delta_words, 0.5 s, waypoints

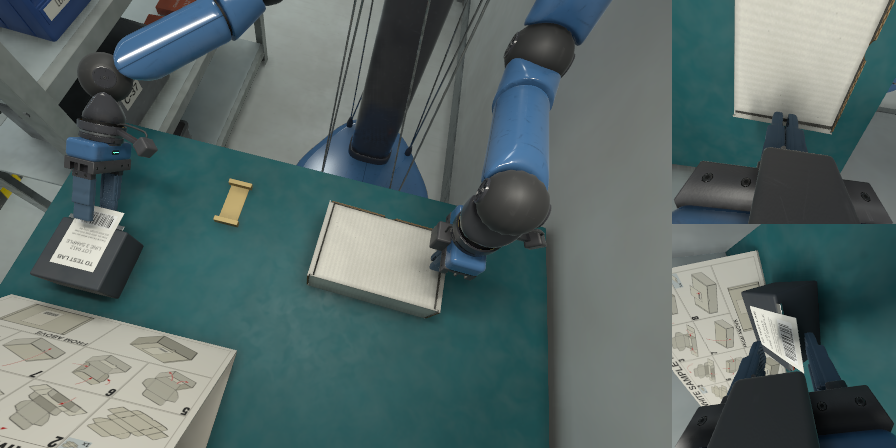R -368 596 259, -18 60 -78, 13 80 59, 50. L 236 561 169, 0 100 -3, 25 3 97, 5. Base. Camera 687, 9 92 38, 100 -10 0

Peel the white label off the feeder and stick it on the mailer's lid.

R left 1 near 4 tipaway 0 close 40 L right 0 open 2 B500500500
